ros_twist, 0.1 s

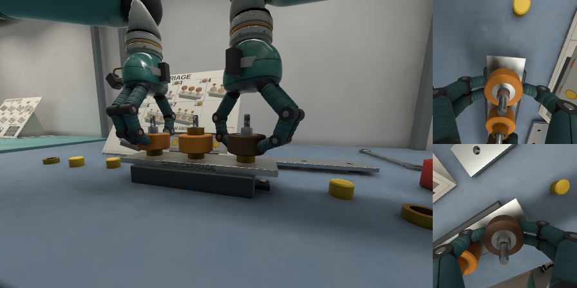R 426 43 60, 0 -1 -100, -49 -87 1, 50, tips 0 -37 135, 12 29 129, -12 32 131. L 427 217 67, -2 -7 -100, 100 1 -3, 54, tips 0 35 135, 12 -35 134, -12 -37 136. Base. Camera 182 25 102, 95 27 -14, 27 -96 0

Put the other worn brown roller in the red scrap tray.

right_twist: {linear: {x: 0.000, y: 0.000, z: 0.000}, angular: {x: 0.00, y: 0.00, z: 0.00}}
right_gripper: {position: 0.035}
right_thumb: {thumb_x: 0.000, thumb_y: 0.000, thumb_z: 0.000}
right_index: {index_x: 0.000, index_y: 0.000, index_z: 0.000}
right_middle: {middle_x: 0.000, middle_y: 0.000, middle_z: 0.000}
left_twist: {linear: {x: -0.001, y: -0.001, z: 0.048}, angular: {x: 0.00, y: 0.00, z: 0.00}}
left_gripper: {position: 0.059}
left_thumb: {thumb_x: 0.000, thumb_y: 0.022, thumb_z: 0.018}
left_index: {index_x: 0.000, index_y: -0.015, index_z: 0.029}
left_middle: {middle_x: 0.000, middle_y: -0.016, middle_z: 0.020}
cmd_vel: {linear: {x: 0.000, y: 0.000}, angular: {z: 0.00}}
